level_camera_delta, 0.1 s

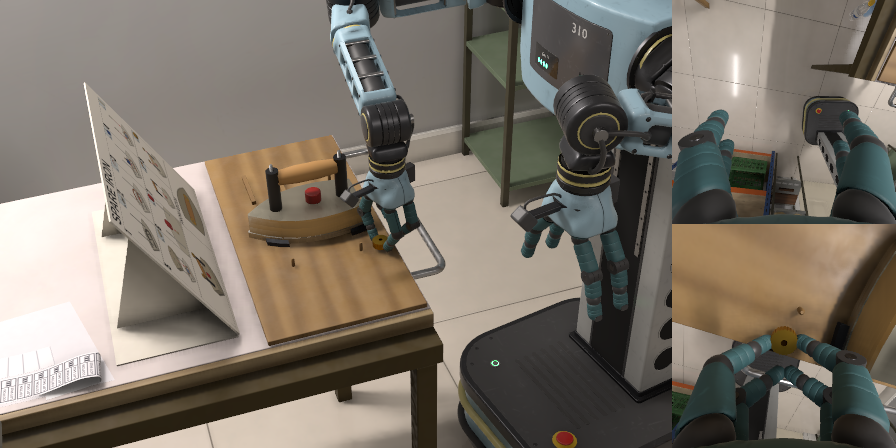R 30 1030 1335, 0 100 0, -59 0 81, 20, tips 19 -18 130, 19 18 131, -19 7 127, -19 -6 127. L 239 780 919, 0 100 0, -44 0 90, 112, tips 19 66 131, 19 -66 131, -19 -66 131, -19 66 131. Base. Camera 1057, -4 60 80, 100 6 0

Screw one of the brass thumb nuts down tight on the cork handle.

R499473501500500500485t500511496i500484494m500498499r500502499 L500500500 B500500500
